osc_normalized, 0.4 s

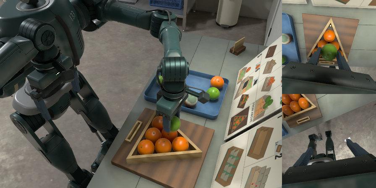R 261 -177 278, 0 0 -100, 0 -100 0, 110. L 519 -8 156, 0 1 -100, -6 -100 -1, 50. Base. Camera 730 -496 781, -40 61 -69, 86 51 -5

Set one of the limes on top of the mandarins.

[0.000, 0.000, 0.000, 0.000, 0.000, 0.000, -1.00, 0.003, 0.001, -0.064, 0.000, 0.000, 0.000, 0.16, 0.000, 0.000, 0.000]
